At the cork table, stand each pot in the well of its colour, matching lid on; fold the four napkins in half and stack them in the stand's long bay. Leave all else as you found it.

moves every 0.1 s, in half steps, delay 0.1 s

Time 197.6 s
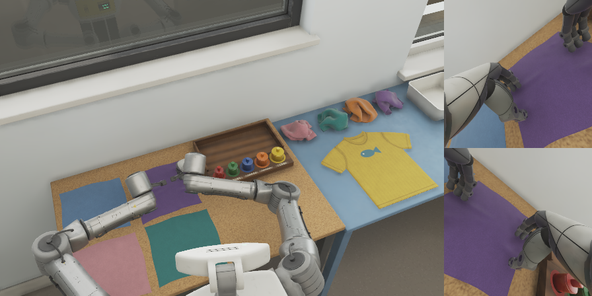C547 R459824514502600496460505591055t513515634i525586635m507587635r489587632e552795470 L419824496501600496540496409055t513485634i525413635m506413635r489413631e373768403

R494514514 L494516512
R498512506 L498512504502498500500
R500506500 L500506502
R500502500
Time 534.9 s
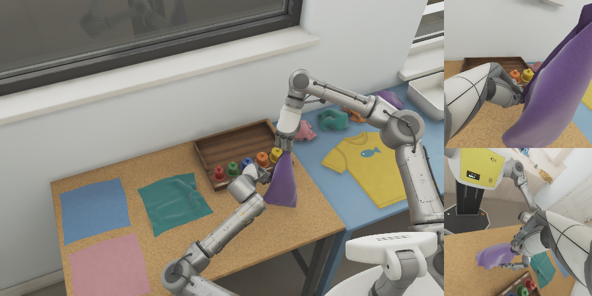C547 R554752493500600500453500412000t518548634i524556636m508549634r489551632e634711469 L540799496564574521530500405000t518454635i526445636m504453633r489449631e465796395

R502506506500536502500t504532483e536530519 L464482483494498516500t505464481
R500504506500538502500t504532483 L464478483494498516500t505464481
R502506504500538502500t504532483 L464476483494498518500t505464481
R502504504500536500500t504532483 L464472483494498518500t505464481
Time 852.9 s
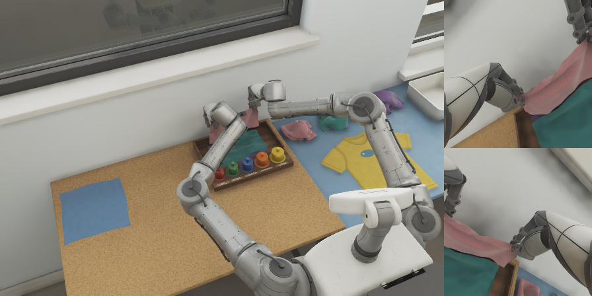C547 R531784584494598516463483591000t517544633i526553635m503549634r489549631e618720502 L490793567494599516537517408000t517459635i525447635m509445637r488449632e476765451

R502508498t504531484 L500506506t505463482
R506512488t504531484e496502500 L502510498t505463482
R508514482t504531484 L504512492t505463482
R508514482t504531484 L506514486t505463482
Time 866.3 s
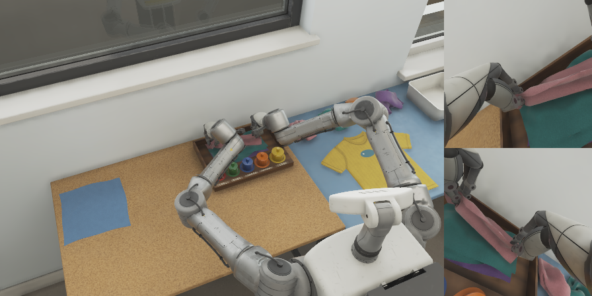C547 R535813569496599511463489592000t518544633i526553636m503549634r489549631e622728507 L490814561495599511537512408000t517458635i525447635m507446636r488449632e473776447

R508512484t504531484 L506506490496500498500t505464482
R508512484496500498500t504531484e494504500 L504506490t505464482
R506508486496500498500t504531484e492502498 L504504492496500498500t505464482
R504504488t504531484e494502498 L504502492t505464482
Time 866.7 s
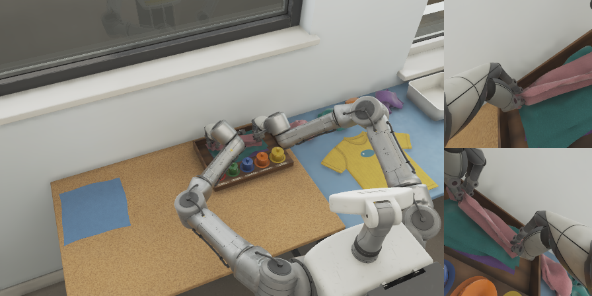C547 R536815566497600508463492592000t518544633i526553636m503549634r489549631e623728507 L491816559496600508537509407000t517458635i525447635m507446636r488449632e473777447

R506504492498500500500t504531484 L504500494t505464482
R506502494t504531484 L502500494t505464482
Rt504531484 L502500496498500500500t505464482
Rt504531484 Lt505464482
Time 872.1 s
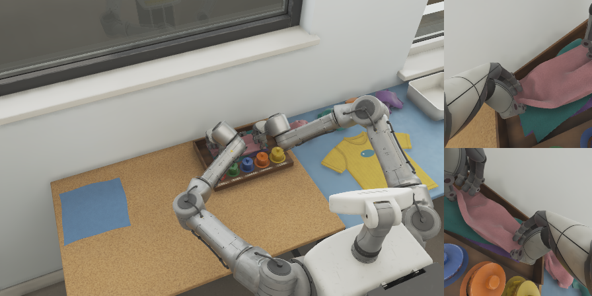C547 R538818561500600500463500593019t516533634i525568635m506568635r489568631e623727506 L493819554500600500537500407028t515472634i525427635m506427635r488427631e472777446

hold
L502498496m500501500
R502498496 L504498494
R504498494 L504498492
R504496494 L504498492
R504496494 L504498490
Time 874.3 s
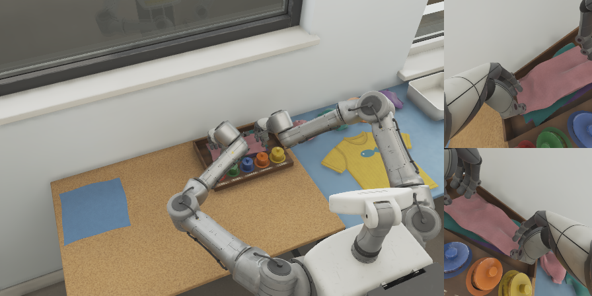C547 R540810558500600500463500593018t516533634i525568635m506568635r489568631e626720504 L496811548500600500537500407028t515471634i525427635m506428635r488427632e468774443

R500448498 L502448498
R502454498 L502454498
R504464498 L502462498
R502474498 L500474498
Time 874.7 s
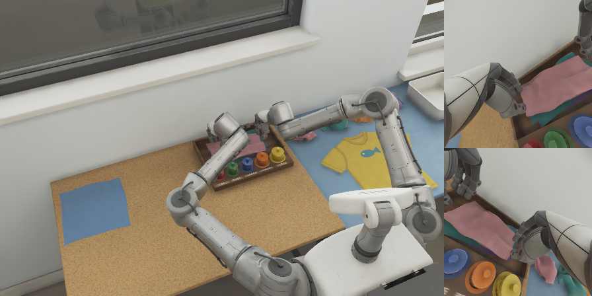C547 R539800558500600500463500593018t516533634i525568635m506568635r489568631e627714502 L496801548500600500537500407028t515471634i525427635m506428635r488427632e468768443

R500484498 L500484498
hold
hold
R502498498
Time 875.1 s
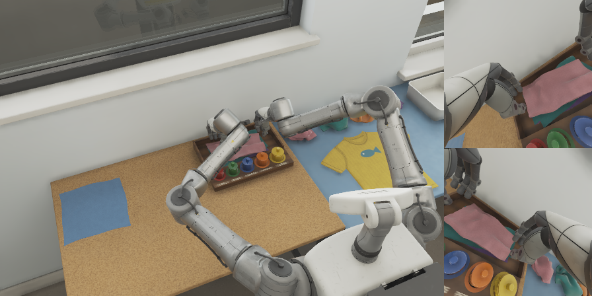C547 R539796558500600500463500593018t516533634i525568635m506568635r489568631e627713501 L495797548500600500537500407028t515471634i525427635m506428635r488427632e468766444

hold
hold
B500503500
B500509500
B499515500
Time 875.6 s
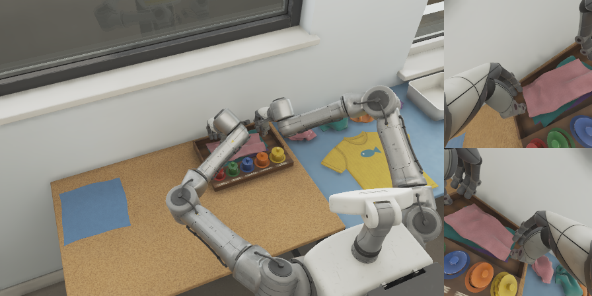C547 R539796557500600500463500593018t516533634i525568635m506568635r489568631e627713501 L495797547500600500537500407028t515471634i525427635m506428635r488427632e467766444

B499522500
B499529500
B499535500
B498541500
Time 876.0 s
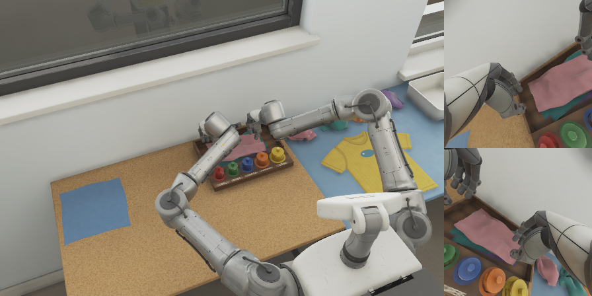C547 R529796553500600500463500593018t516533634i525568635m506568635r489568631e618713497 L485797543499600500537500407028t515471634i525427635m506428635r488427631e459766440

B498546499
B498551499
B498556500
B498560500
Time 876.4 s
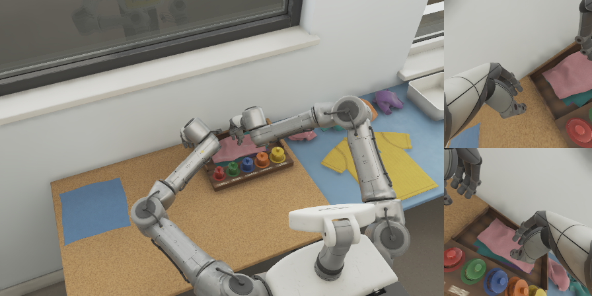C547 R510796545500600500463500593018t516533634i525568635m506568635r489568631e601713489 L467797535500600500537500407028t515471634i525427635m506428635r488427632e441766432

B498564500
B497567500
B497570500
B497572499
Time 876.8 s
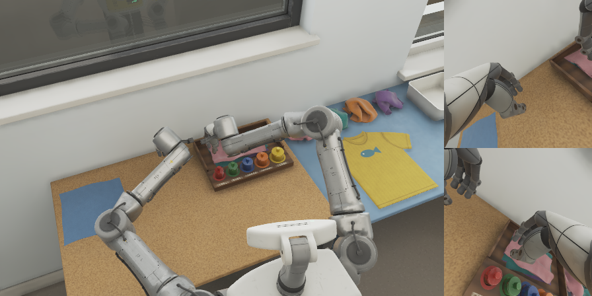C547 R485796533500600500463500593018t516533634i525568635m506568635r489568631e576713478 L441797524500600500537500407028t515471634i525427635m506428635r488427632e416766421

B497572499
B497572500
B498573500
B498572500
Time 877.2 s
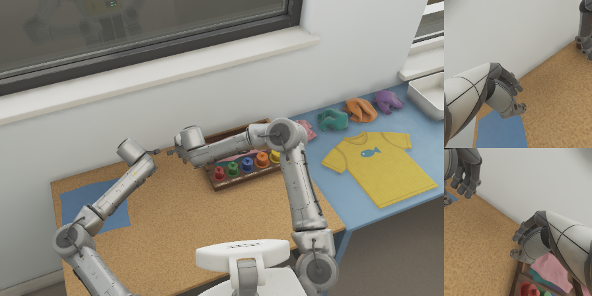C547 R456796521500600500464500593018t516533634i525568635m506568635r489568631e547713466 L412797511500600500537500407028t515471634i525427635m506428635r488427632e388766409

B497570500
B497569500
B497567499
B497563500
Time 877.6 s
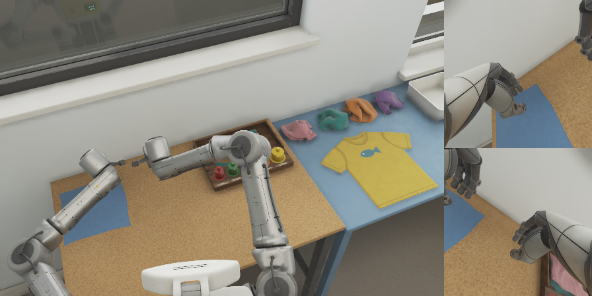C547 R428796509500600500464500593018t516533634i525568635m506568635r489568631e519713453 L384797499500600500537500407028t515471634i525427635m506428635r488427632e359766397

B498559500
B498554500
B498550499
B498545500
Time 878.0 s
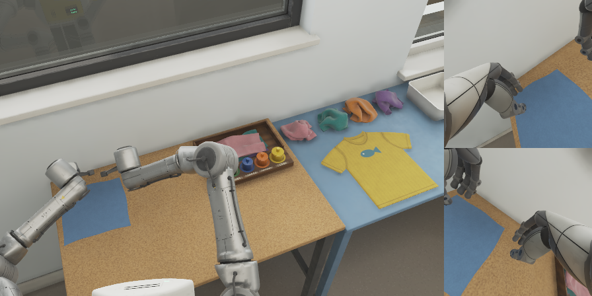C547 R405796499500600500464500593018t516533634i525568635m506568635r489568631e495713443 L361797489500600500537500407028t515471634i525427635m506428635r488427632e336766386

B499539500
B499533500
B499527500
B499520500
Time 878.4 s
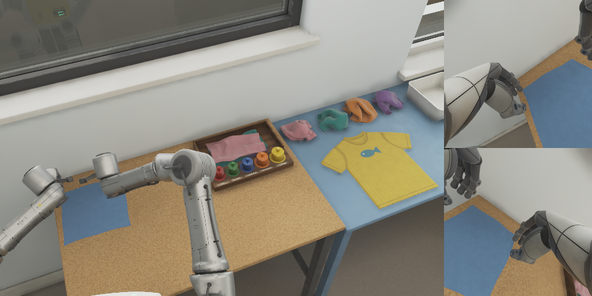C547 R390796492500600500464500593018t516533634i525568635m506568635r489568631e479713436 L346797482500600500537500407028t515471634i525427635m506428635r488427632e320766380

B500514500
B500507500
hold
hold
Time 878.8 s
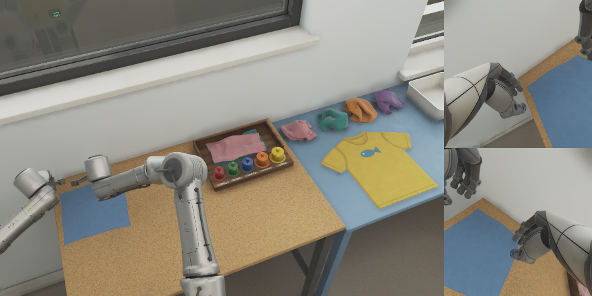C547 R385796490500600500464500593018t516533634i525568635m506568635r489568631e473713433 L341797481500600500537500407028t515471634i525427635m506428635r488427632e314766377

hold
hold
Ri500501500r500501501 Lt500502500i500499500m500498500r500498500
R502500498t499496500i500504500m500504500r500505501 L502498498t499505500i500496500m500495500r500495500
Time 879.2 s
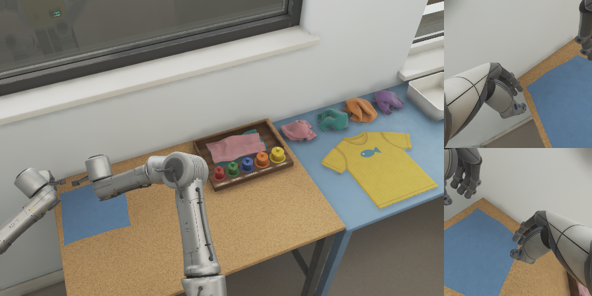C547 R386796490500600500464500593018t516533634i525568635m506568635r489568631e473713433 L342797481500600500537500407028t515471634i525427635m506428635r488427632e314766377

R504500500t499493500i500507500m500507500r500508500 L504500498t499508500i500492500m500491500r500492500
R506502502t498490499i500510500m500510500r500510500 L506502498t498510500i500490500m500490500r500490500
R506504504t498489499i500511500m500511500r500511500 L508504498t498511500i500489500m500489500r500490500
R508508504t498489500i500511500m500511500r500511500 L510504500t498511500i500489500m500489500r500489500
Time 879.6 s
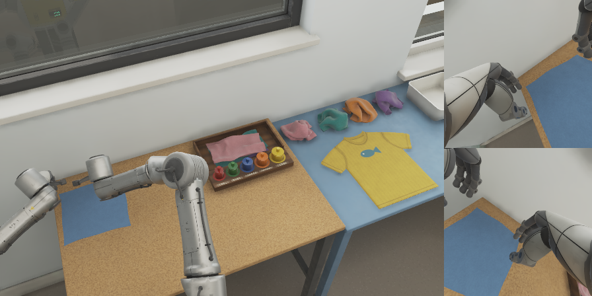C547 R386797491500600500464500593036t514525634i525577635m506577635r489577631e473713434 L342798481500600500537500407047t513481634i525417635m506417635r488417632e314766377

R508508506t498489500i500511500m500511500r500511500 L510506500t498511500i500489500m500489500r500489500
R510508506t498489500i500510500m500511500r500511500 L510508498t499508500i500492500m500492500r500491500
R510508506t498489500i500510500m500510500r500511500 L512508498t499505500m500495500
R508510506i500507500m500507500 L512508498
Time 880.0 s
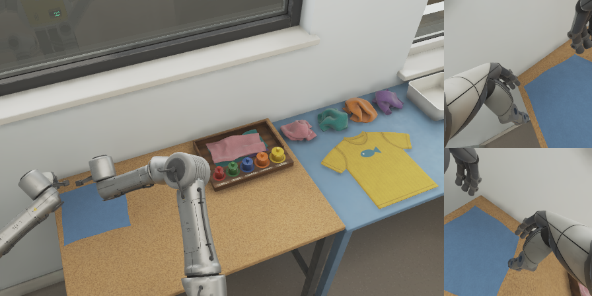C547 R388799493500600500464500593064t512511634i525591635m506591635r489592632e474715435 L344800481500600500537500407072t511493634i525405635m506405635r488404632e315768378

R508510508 L512508498
R510510508 L512508500
R510508508 L512508500
R510508506 L512508498
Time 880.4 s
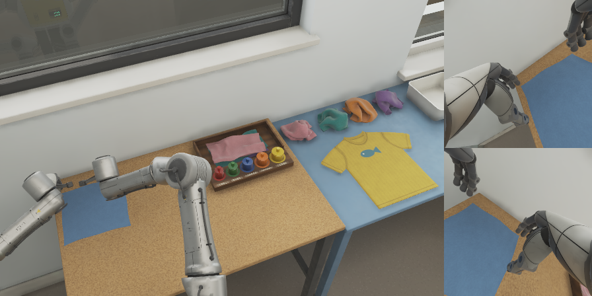C547 R390802494500600500464500593075t511505634i525596635m506596635r489597631e475716436 L347802481500600500537500407075t511495634i525404635m506403635r488403632e315769378

R510508506500498500500 L510506498
R508506504 L508504500
R506504504 L508504500
R504504502 L506502498
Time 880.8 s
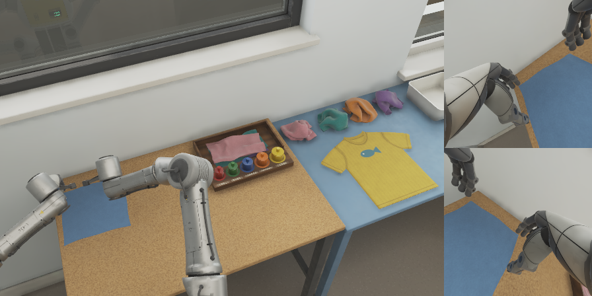C547 R391803496500600500463500593075t511505634i525596635m506596635r489597631e477718436 L349804481500600500537500407075t511495634i525404635m506403635r488403632e316770379

R504502500 L504500496
hold
L502498498
hold
hold
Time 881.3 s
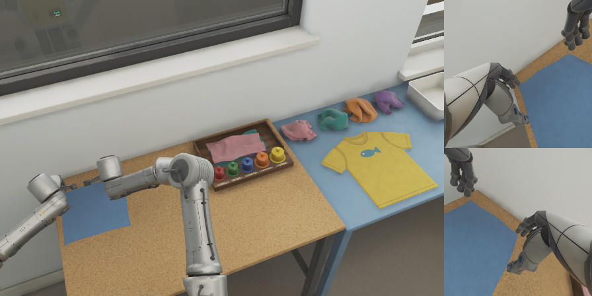C547 R392804496500600500463500593075t511505634i525596635m506596635r489597631e477718437 L349804481500600500537500407075t511495634i525404635m506403635r488403632e316771379

R502504498 L502504498
R502512498 L502510498498498498500
R502522498 L500520498
R502528498498500500500e486518506 L500530496498500498500
R504538496496500498500 L502540496496500498500
